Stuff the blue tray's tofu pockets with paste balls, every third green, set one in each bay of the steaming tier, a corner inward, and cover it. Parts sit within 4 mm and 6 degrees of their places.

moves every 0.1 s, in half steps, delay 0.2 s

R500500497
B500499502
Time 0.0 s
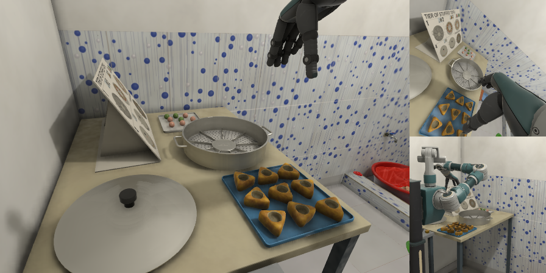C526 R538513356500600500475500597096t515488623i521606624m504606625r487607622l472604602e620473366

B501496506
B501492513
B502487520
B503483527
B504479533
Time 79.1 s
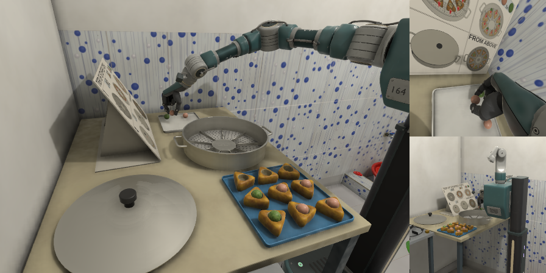C526 R470580476500600500408500539009t515529624i516563625m507544569r490541562l479540556e570505495

R581468421499508498500
R583472420499508498500
R583478417500508500500
R583482417502508499500t501504499i500495499r499500499l500500499
R585486416500508497500e486490488
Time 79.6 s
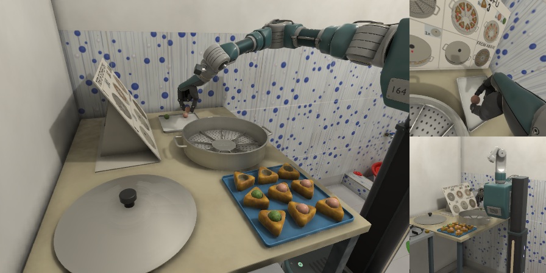C526 R490570456499600500411499545009t515530624i516562625m507544569r490541562l479540556e575504499

R585490416500508497500e480482483
R585492416499510498500
R584494419500510497500
R584496419500508497500
R585500416500508497500
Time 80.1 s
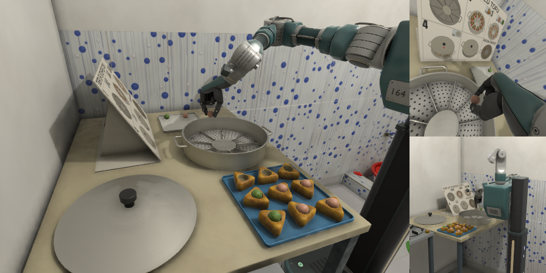C526 R511567435499600500415499552008t516530624i515562625m507544569r490541561l478540555e569501494

R585502416499510498500
R585504416500510500500
R585506416502508499500
R585510416500508497500
R583514417500508497500e440484383
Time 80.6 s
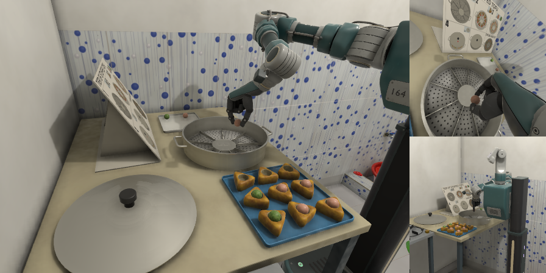C526 R533567414499600500419499559008t516530624i515562625m507544569r490541561l478540555e554497476

R584516419500508497500e448464364
R581522421500508500500e460462353
R576526427500506500500e475474357
R562532440500506497500e486496382
R549534455
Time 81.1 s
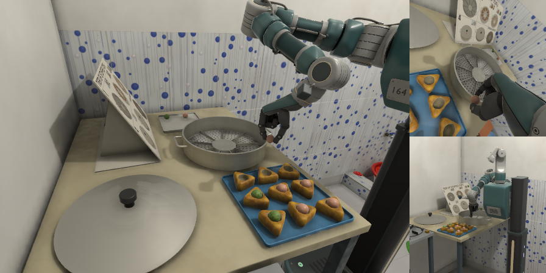C526 R554572393499600500423499564008t516530624i515562625m507544569r490541561l478540555e542491440

R532534472499502498500
R517530485
R508518494500502500500
hold
R502500499500500500500
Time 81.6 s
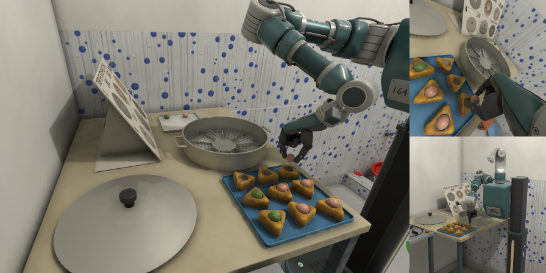C526 R563580384500600500425500566008t516530624i515562625m507544569r490541561l478540555e540496426

R502500499
R502502499
R502512496
R501522494
R501524494
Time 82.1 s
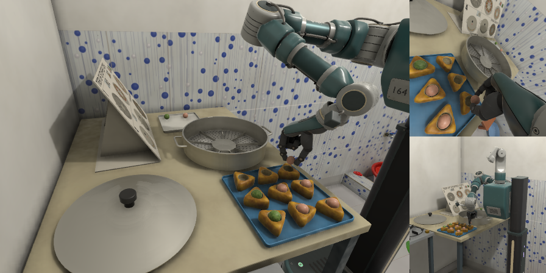C526 R563581384500600500425500566008t516530624i515562625m507544569r490541561l478540555e540497425

R502518496
hold
hold
hold
hold
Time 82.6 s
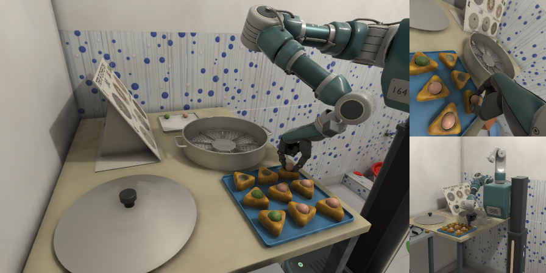C526 R563585383500600500425500566008t516530624i515562625m507544569r490541561l478540555e540499424

Rt500502500i500498500
R502498499t500499500i500501500
R502496499
R502492499t500498500i500502500
R503482500t500498500i500502500
R501472502t500497500i500503500
R492462513t500493500i500508500m500500502r500500502l500500502
R481456529t500495500m500499503l501499503
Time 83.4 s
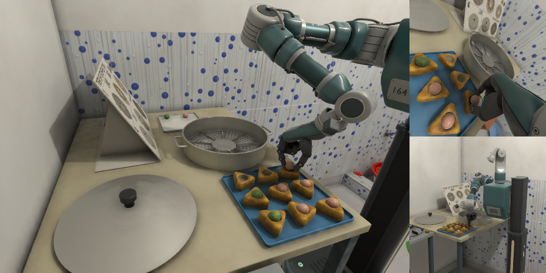C526 R563583384500600500425500566012t516527624i515564626m507544569r490541561l478540555e540497425

R466458549m500499504r500501503
R454466566499500498500m499500504r500500502l501499503
R445474577r500500502
R441478582e539480628
R441484585r500500502e548488624
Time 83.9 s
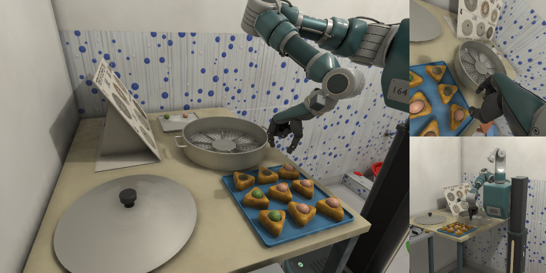C526 R554573395501600499425501566021t515522624i515572626m506543573r490541564l479539559e544489449

R441486585
R438490585
R438494585e564542612
R438496585e569562608
R438498588e570558590
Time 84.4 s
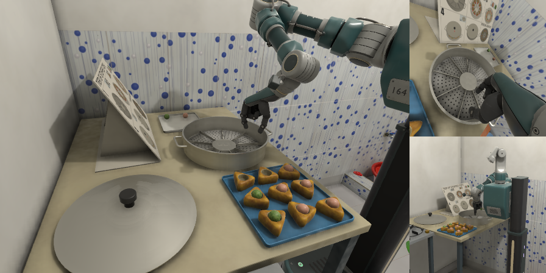C526 R537570418501600499425501566021t515521624i515572626m506543574r490541566l479539560e558491481

R438500588e569550574
R438500585
R439502586
R438502585
R438504585
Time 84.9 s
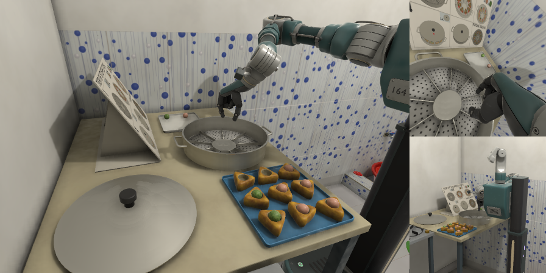C526 R520569441501600500425501567021t515521624i515572626m506543574r490541566l479539560e575503499

R438508585
R438510585
R439510586
R439512586
R438516585500500503500
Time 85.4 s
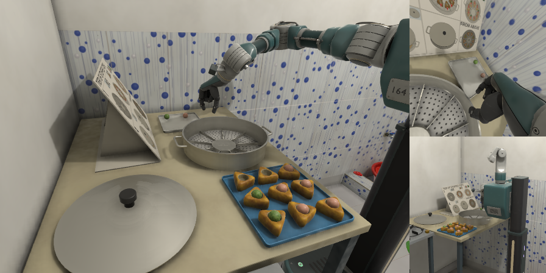C526 R503572465501600500425501567021t515521624i515572626m506543574r490541566l479539560e582507504

R438522582
R439526579
R446532569
R457536556
R473536534
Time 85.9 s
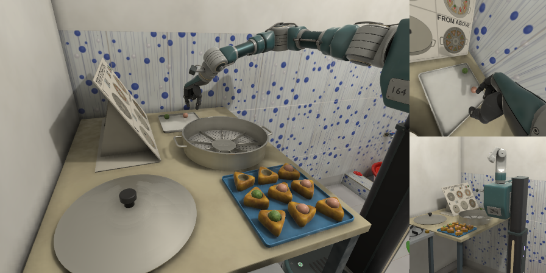C526 R486578487501600500425501566021t515521624i515572626m506543574r490541566l479539560e579507502

R487532517
R497518502
hold
R502498496
hold
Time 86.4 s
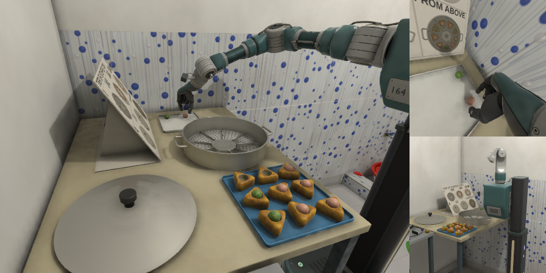C526 R481586494500600500425500566021t515521624i515572626m506543574r490541566l479539560e576508500

R502500499t500502500i500496500
R502512496t500505500i500494500
R502522496
R503524498t500504500i500494499
R503518500t500504500i500494499
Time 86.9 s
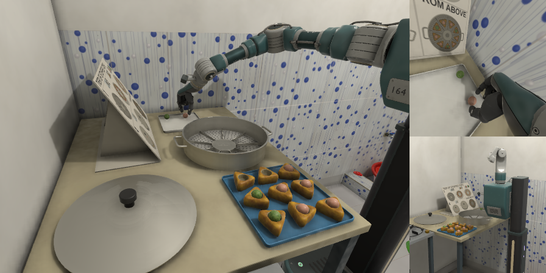C526 R481588494500600500425500566015t516525624i516568626m506543574r490541566l479539560e575508499

R503508500i500494500
Rt500504500
R503500498t500502499i500498499r500500499
Rt500503499i500498498m500500497r500500497l500501498
Rt500506499i501494498l500500497
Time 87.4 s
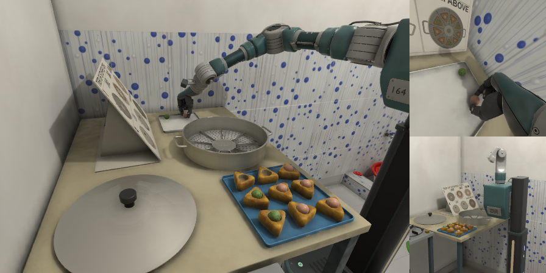C526 R481591494500600500425500567010t516528624i515563626m506543574r490541566l479539560e574509498

Rr500500497
Rm500500497r500500497l501500498
hold
hold
R503488498m500500499l500501499
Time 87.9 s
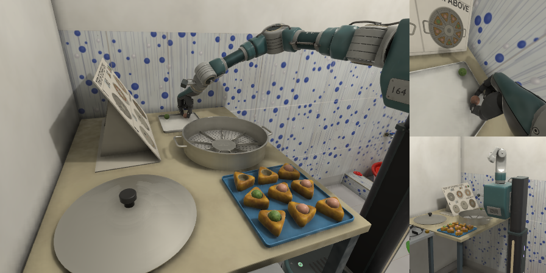C526 R481591494500600500425500566009t515529624i516562625m506544570r490541561l479539556e574509498

R505474496
R507460490
R513450481
R525446460
R534448441
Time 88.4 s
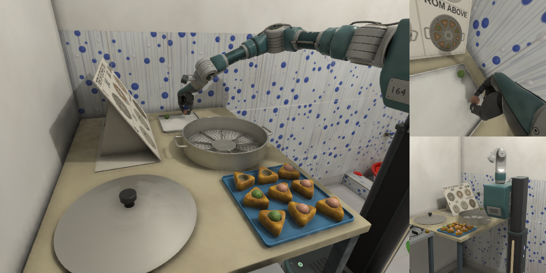C526 R482584492500600500425500567009t515529624i516562625m506544569r490541561l479540555e577508500

R544452424
R550458412
R553466407
R554474404
R555478403
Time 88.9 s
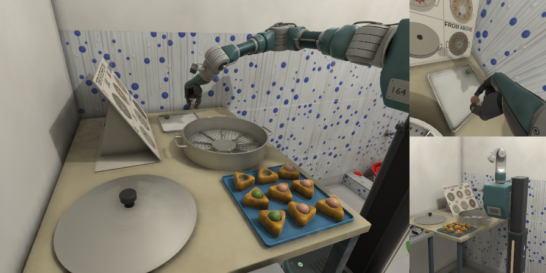C526 R493572473499600500425500567008t515529624i516562625m506544569r490541561l479540555e580507502

R556482400e478484484
R556486400
R556488400
R559492400
R557494402
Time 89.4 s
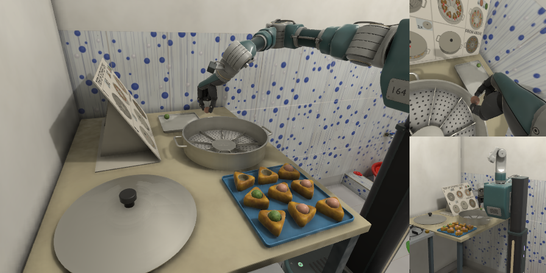C526 R507568447499600500425499567008t515529624i516562625m506544569r490541561l479540555e574504498

R556496400
R556498400e442480441
R557500402t502505499i500497499m500500499e440478428
R557502402
R557506402502500499500
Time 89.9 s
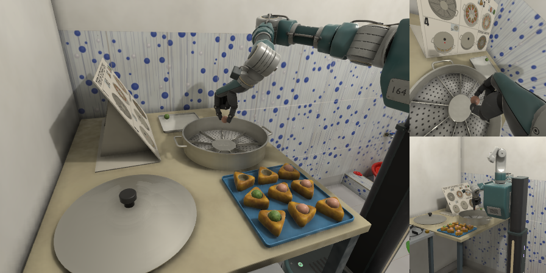C526 R521567421500600500425500567008t515529624i516562625m506544569r490541561l479540555e559499483

R555508403
R555510403e450488393
R555516403e456482386
R553520407e466480381
R549526415e476488389
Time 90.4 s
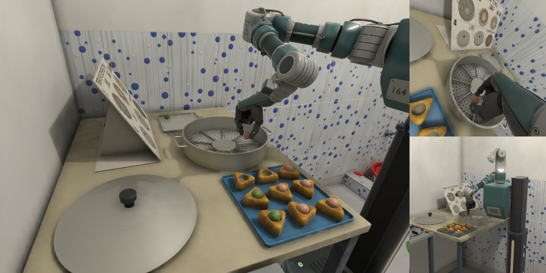C526 R536570396500600500425500567008t517530624i516562625m506544568r490541561l479540555e544496456

R540530429e485502407
R531534448
R519534469t499504499i500496499
R511528485
R505516494
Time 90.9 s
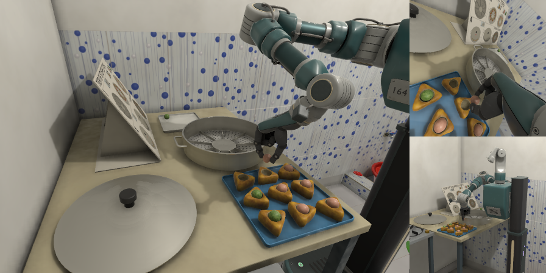C526 R545578379500600500425500567008t516530624i516562625m506544568r490541561l479540555e540498433

R503506498
hold
hold
R500512497
R502524496
R502524496
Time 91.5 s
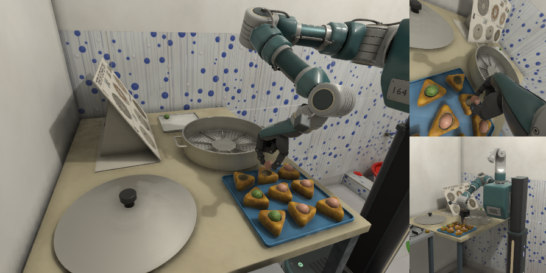C526 R545581379500600500425500567008t515530624i515562625m506544568r490541561l479540555e540500432

R502518499
hold
hold
hold
Ri500497499
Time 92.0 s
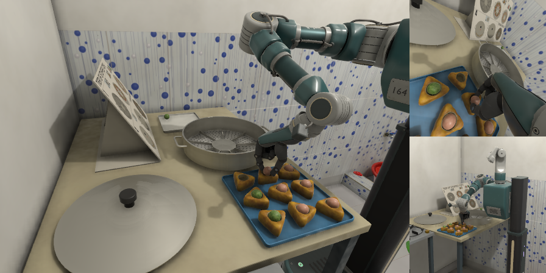C526 R545585378500600500425500567008t515529624i515562625m506544568r490541561l479540555e540502431

R502498499t500501500i500499500
R503496498t500499500i500501500
R503492498t500498500i500501500
R502482499t500498500i500502500
R501470502t500498500i500503500
R495456511500498500500t500495500i500506500m500500501r500500501l500500501
R486448522t500494500i500507500m500500502r500500502l500500502
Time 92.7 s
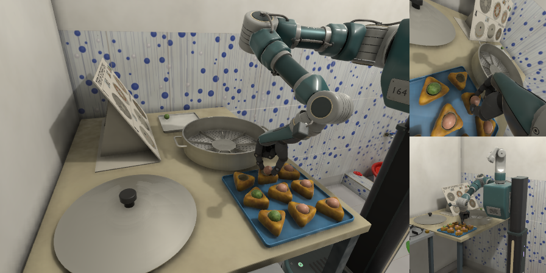C526 R545583378500600500425500567012t515527625i515564625m506544568r490541561l479540555e540500432

R469448542500496500500m500501503l500499503
R454456563500496500500i499504500m500501503r500500502
R443466578500494500500m500500502r500500502l501499502
R440476584500494500500m500500502r500500502
R436484586500494500500m500500502r500500502l501500501
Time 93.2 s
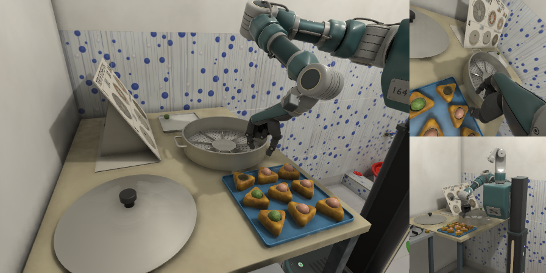C526 R537571389501600500423501564022t515521625i515572625m506544571r490541563l478539558e544492451

R436490586501494502500m500500502l500500501e543496597
R436494586501492502500
R436496586500492500500
R435500587500492500500m500500501
R435502587500492503500e550534572
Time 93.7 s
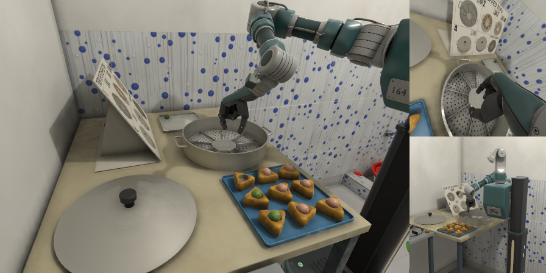C526 R519568412501600500419501559022t515521625i515573625m506544573r490541566l479539560e555493477

R436504586500492503500e546536560
R436506586501494502500
R436506586501494502500
R436510586501492502500
R435512587500492503500
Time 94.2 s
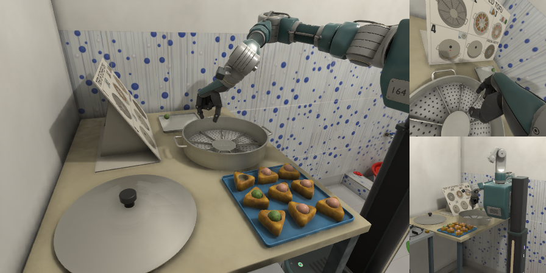C526 R501569435501600500416501554022t515521625i515573625m506544574r490541566l478539560e567500492

R435512587498492501500
R436514586498494501500
R435514584500494503500
R435516584501494502500
R437518583501492502500
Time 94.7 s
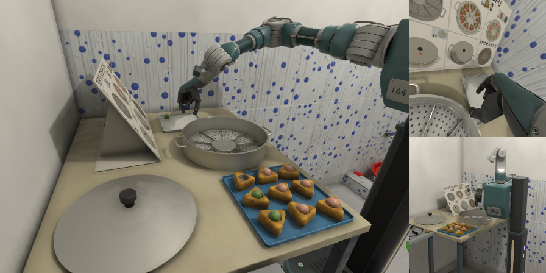C526 R484573459501600500412501548022t515521625i515573625m506544574r490541566l478539560e571503496

R437522583500492503500
R438524582500494503500
R443526574500496503500
R450528561500496503500
R467528539
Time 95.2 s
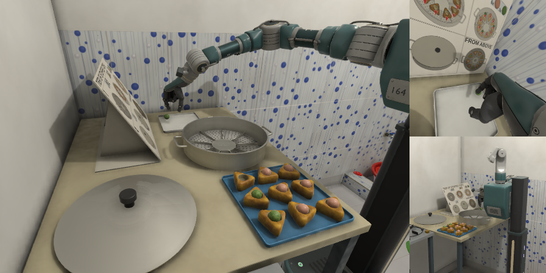C526 R467579482501600500409501542022t515521625i515573625m506544574r490541566l478539560e566506492

R483526520501498502500
R494516505
hold
hold
hold
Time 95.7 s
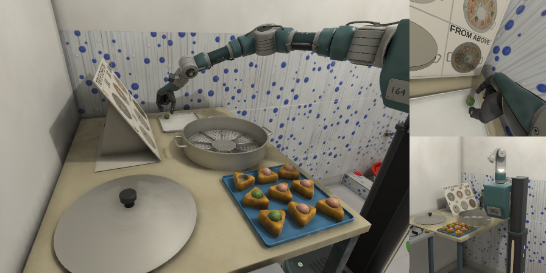C526 R460586490500600500408500540022t515521625i515573625m506544574r490541566l478539560e562509487

R503498498
hold
R505506496t500506500i500496500
R505518494
R505524494i500496500
R505522496t500505500i500495500
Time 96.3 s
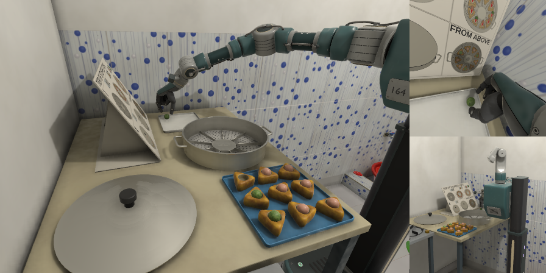C526 R460587490500600500408500540019t515523625i515571625m506544574r490541566l478539560e561510487

R504512499t500504500
R504504499t500504500i500495500
Rt500504500i500495500
Rt500502499i500498499
Rt500504499i501496499m500500498r500500498l500500498
